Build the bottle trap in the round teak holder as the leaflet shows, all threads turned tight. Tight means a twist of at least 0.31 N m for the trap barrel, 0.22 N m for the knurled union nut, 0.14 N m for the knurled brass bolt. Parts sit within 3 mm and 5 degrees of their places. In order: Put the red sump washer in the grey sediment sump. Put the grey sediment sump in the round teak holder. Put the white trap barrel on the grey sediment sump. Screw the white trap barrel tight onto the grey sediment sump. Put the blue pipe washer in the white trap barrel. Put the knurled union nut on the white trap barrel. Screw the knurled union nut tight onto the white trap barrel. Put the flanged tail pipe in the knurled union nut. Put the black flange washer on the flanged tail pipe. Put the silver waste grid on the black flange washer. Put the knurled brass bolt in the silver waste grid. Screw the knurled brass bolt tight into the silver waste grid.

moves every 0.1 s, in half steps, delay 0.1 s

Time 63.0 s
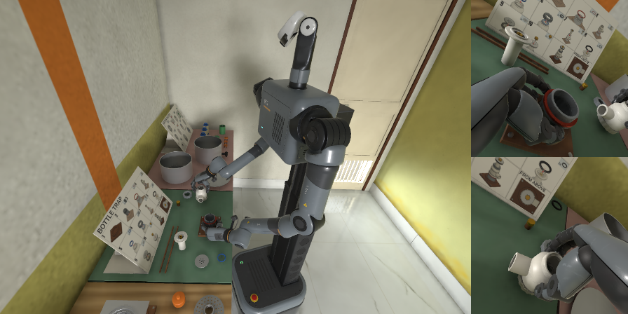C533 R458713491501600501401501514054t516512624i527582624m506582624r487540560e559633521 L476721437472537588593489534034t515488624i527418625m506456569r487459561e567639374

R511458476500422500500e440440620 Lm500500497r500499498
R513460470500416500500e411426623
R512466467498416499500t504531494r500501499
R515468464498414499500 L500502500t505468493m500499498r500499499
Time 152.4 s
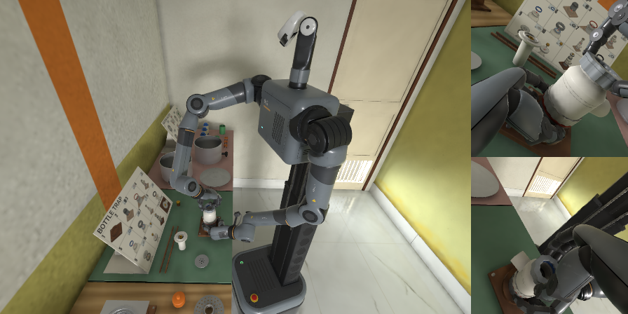C533 R477694438500600500585500552050t517513623i526579625m506580625r487540567e463582478 L476721437456537582586489550035t517488624i527418625m506455564r486457557e577640388

R502500501500534500500t501513499i500497500m500497499r500500498
R502500501500562500500t502525495i499491498m500491497r500500497e491500548
R502500501498584499500t503531494i499486498m500486497
R504500501498598499500t503528494r500500497
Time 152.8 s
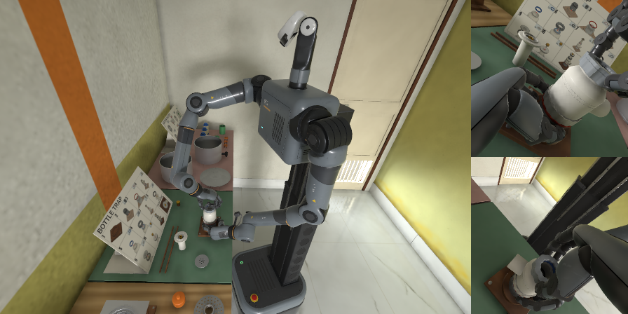C533 R477694438500600500598500521048t517515623i526579625m506581624r487540565e462582483 L476721437456537582586489550035t517488624i527418625m506455564r486457557e577640388

R504500501498606499500t503531492i499483497m500482496r500500497
R504500501498606499500
R503500500498606499500r500500497
R502500497498606499500
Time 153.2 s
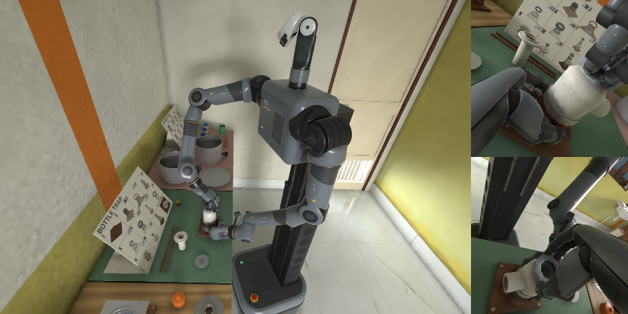C533 R477694438501600499589499455047t516515623i526578624m506580624r487540562e462582504 L476721437456537582586489550035t517488624i527418625m506455564r486457557e577640387

R502500497498606499500
R502500497498604499500t504532492r500501497
R502498497499606502500
R501500498499606502500
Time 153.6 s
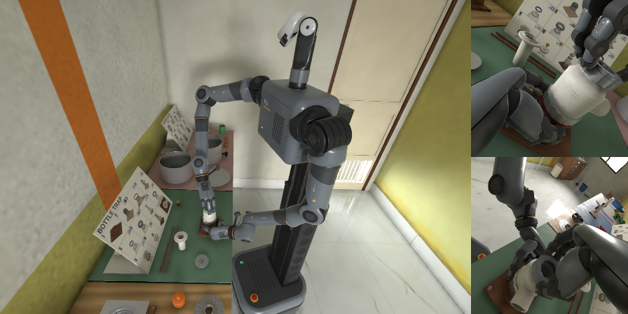C533 R476694437501600499522499402047t516515623i526578624m506580624r487541558e467584522 L476721437456537582586489550035t517488624i527418625m506455564r486457557e577640387

R500502500499606502500
R499502504500608500500r500501499
R498502503502606501500e544568515
R500504500502606501500
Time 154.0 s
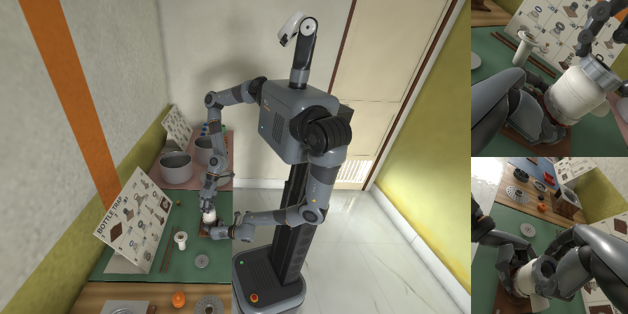C533 R476694438501600499445499416047t516515623i526578624m506580624r487542557e477593532 L476721437457537582586489550035t517488624i527418625m506455564r486457557e577640387

R500504497502604501500e538582473
R498504499502606501500
R500504500503606502500e544588448
R500504500503604502500
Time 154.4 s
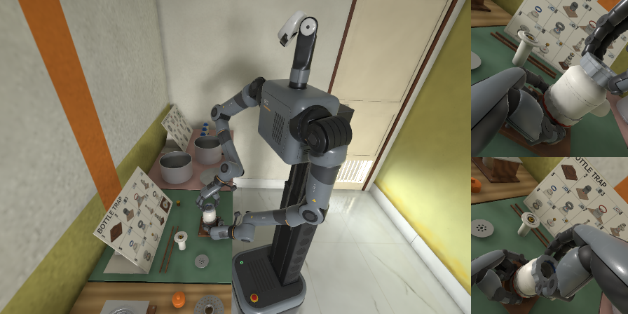C533 R476694438501600498402500480047t517515623i526578624m506580624r486542556e485610528 L476721437457537582586489550035t517488624i527418625m506455564r486457557e577640388

R500504500502598501500e549574437
R500504500502584501500
R502504501503550502500
R502504501503520500500
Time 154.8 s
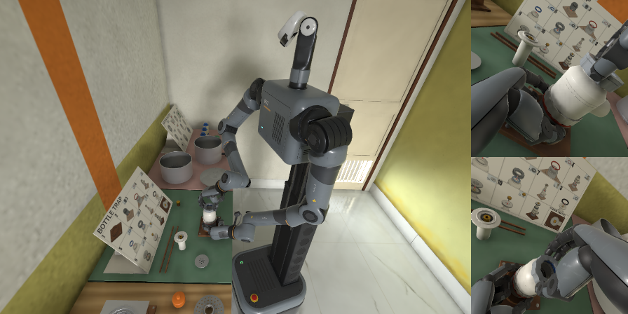C533 R476694438500600499410500544047t517515623i526578624m506580624r486542556e495625517 L476721437456537582586489550035t517488624i527418625m506455564r486457557e577640388

hold
hold
R500500500500500500500
hold
hold
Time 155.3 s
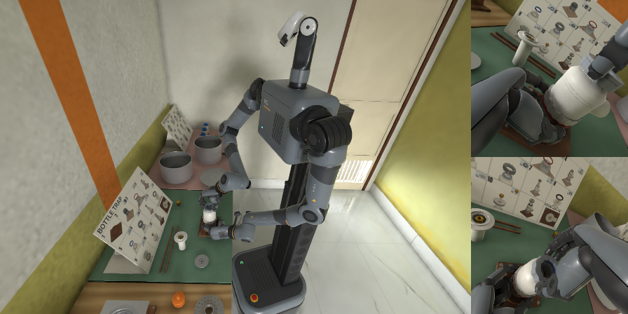C533 R476694438500600499412500548047t517515623i526578624m506580624r486542556e497627515 L476721437456537582586489550035t517488624i527418625m506455564r486457557e577640388

hold
R500500500
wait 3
Rt504530493i499485498m500484496
R499502502500498500500t502515498i499493499m500492499
R500504503502494501500t499500500i500501500m500500501
R500504503502492501500t499499500m500501500
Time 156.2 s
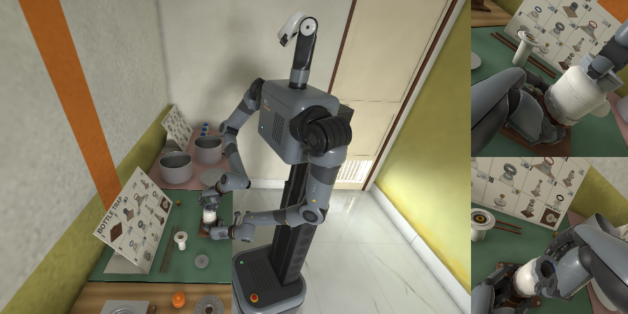C533 R476694438500600500411500546048t517514624i526578625m506580625r486542556e497627515 L476721437456537582586489550035t517488624i527418625m506455564r486457557e577640388

R502504501500488500500t499499500i500501500m500502500
R500504500501466498500t500499500i500502500m500502500
R500502500501438498500t500498500i500503500m500503500e463458540
R499498502500414500500t500492500i501508500m500507500r500499504
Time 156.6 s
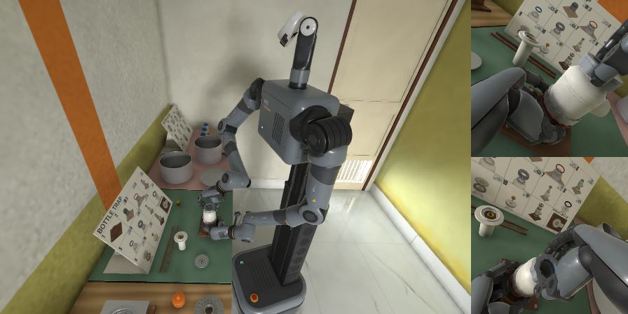C533 R476695438500600501404499528054t517512624i527581625m506582625r486542556e495625517 L476721437456537582586489550035t517488624i527418625m506455564r486457557e577640388

R500498503498400499500t500493500i501506500m500505500r500499505e450422557
R502498501498392499500t500496500i500503500m500502500r500499505
R500498500498392499500t500501500r500499506e456410545
R500498500500392497500r500499505
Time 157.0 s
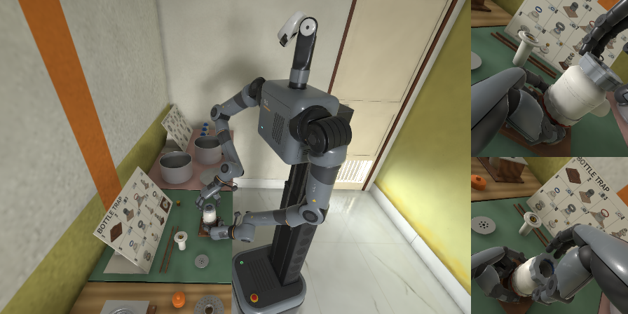C533 R476694438499600500410499456065t517505624i527587625m506587625r487541561e485609528 L476721437456537582586489550035t517488624i527418625m506455564r486457557e577640388

R499498502500390497500r500499504e459418514
R499498502500390497500
R499498502500392497500r500500501
R500498500500392497500
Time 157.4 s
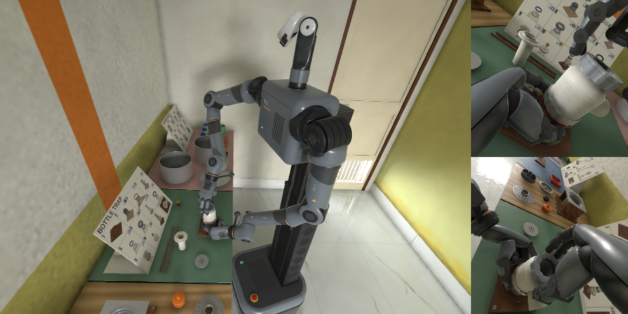C533 R476694438499600501470500405063t517507624i527587625m506587625r487540566e476592531 L476721437456537582586489550035t517488624i527418625m506455564r486457557e577640388

R501498498500390497500
R501498498500392497500e456462422
R498496499500392497500 Lt504468493
R499498502502392497500
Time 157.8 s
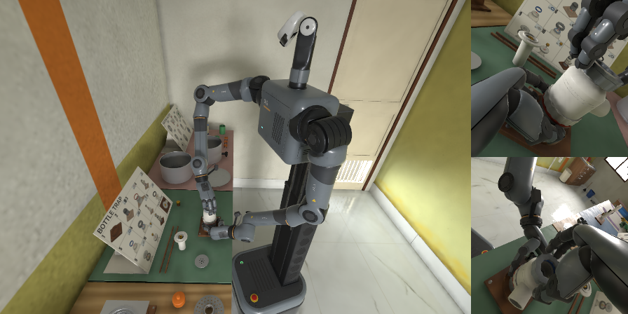C533 R476694438499600499548500413063t517507624i527587625m506587625r487540566e466582519 L476721437456537582586489550035t517488624i527418625m506455564r486457557e577640388

R497498500502390497500
R498498499501390498500
R500498497501394498500
R500498497503400500500
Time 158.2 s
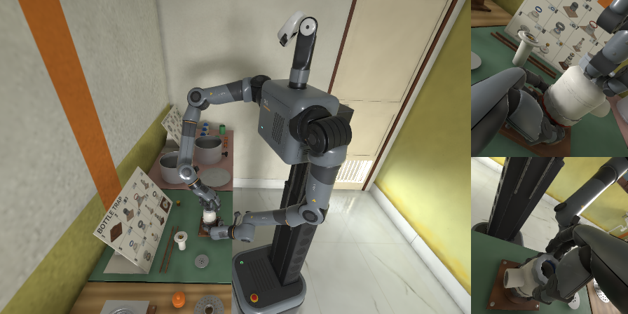C533 R476694438500600498597500475063t517507624i527587625m506587625r487540566e461580499 L476721437456537582586489550035t516488624i527418625m506455564r486457557e577640388

R500498497503414500500
R500498497503448500500
R500500500502480501500
R502500501500496500500
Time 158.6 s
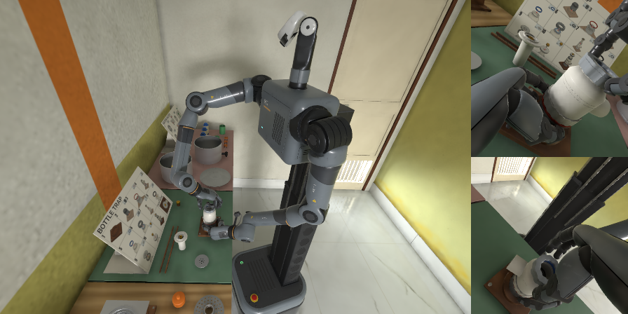C533 R476694438500600500597500525063t517507624i527587625m506587625r487540566e462581484 L476721437456537582586489550035t516488624i527418625m506455564r486457557e577640388

hold
Rt500502500i500497500m500497500
R500500497500504500500t500508500i499491500m500491500
R500500497500506500500t500511500i499488500m500488500
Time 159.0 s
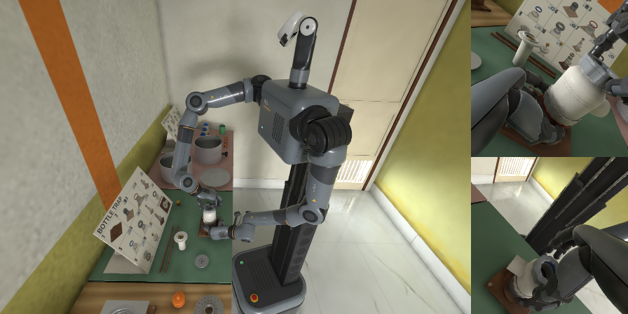C533 R476694438501600500597500525061t517508624i527585625m506585625r487540566e462581483 L476721437456537582586489550035t516488624i527418625m506455564r486457557e577640388

R500500500500506500500t500511500i499489500m500489500
R502500501500512500500t500499500i500499500m500499499
R500500500500534500500t501511499i500496500m500495498r500500499
R500500500500560500500t502524496i499491498m500489496r500500497
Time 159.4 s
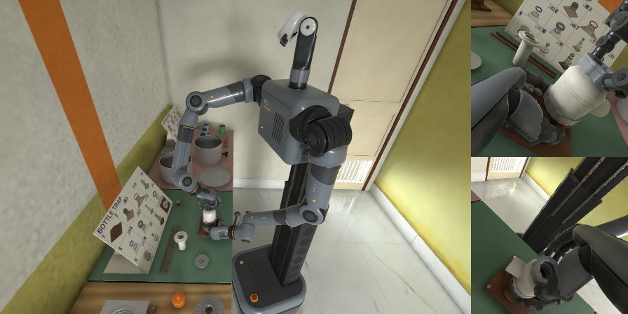C533 R477694438501600500599500516051t517512624i526578625m506580625r487540566e462581485 L476721437456537582586489550034t516488624i527418625m506455564r486457557e577640388

R502500501500584500500t503532492i499485497m500484495
R504500501500598500500t503531493r500500497
R504498501500602500500t503532492i499483497m500482495r500500497
R503498500498604499500r500500497
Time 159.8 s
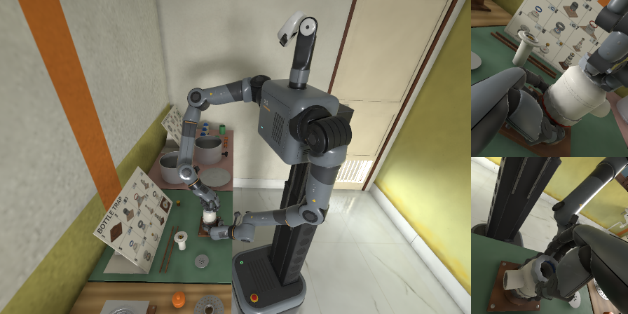C533 R477694438501600500588500453047t517515624i526578625m506579624r487540563e461581500 L476721437457537582586489550035t516488624i527418625m506455564r486457557e577640387

R502500497497604500500r500500497
R502498497499604502500
R502498497500604500500r500501497
R502498497498602499500
